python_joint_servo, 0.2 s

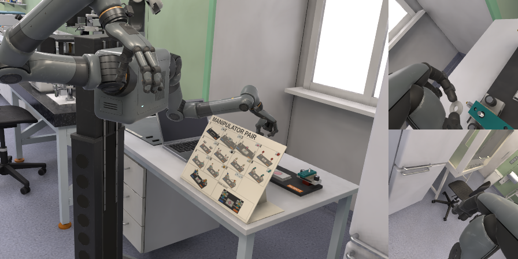R joints 109 142 -75 112 -74 88 -173, 339 -448 531, 0 0 -100, 98 -19 0, 96, tips 17 -13 122, 29 106 123, 6 107 125, -18 107 121. L joints -12 34 13 118 13 -82 42, 452 504 145, -2 0 -100, -75 -66 1, 8, tips 17 -28 108, 25 -60 109, 6 -45 63, -14 -43 56. Torso joints 681. Base. Camera 819 -1221 715, -37 88 -31, 91 41 7
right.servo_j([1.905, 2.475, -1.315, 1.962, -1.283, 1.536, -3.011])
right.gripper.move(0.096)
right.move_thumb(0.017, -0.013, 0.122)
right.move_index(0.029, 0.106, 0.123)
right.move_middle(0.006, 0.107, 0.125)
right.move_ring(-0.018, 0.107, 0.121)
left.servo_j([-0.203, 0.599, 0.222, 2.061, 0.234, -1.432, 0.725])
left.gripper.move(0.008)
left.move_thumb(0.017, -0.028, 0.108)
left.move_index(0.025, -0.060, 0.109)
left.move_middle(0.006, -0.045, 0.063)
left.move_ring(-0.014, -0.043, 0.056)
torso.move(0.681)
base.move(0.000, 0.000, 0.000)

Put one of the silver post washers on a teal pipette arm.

right.servo_j([1.906, 2.476, -1.314, 1.963, -1.282, 1.537, -3.010])
right.move_index(0.029, 0.106, 0.124)
left.servo_j([-0.209, 0.558, 0.146, 1.994, 0.158, -1.338, 0.764])
left.gripper.move(0.000)
left.move_thumb(0.018, -0.031, 0.106)
left.move_index(0.025, -0.054, 0.106)
left.move_ring(-0.013, -0.043, 0.056)
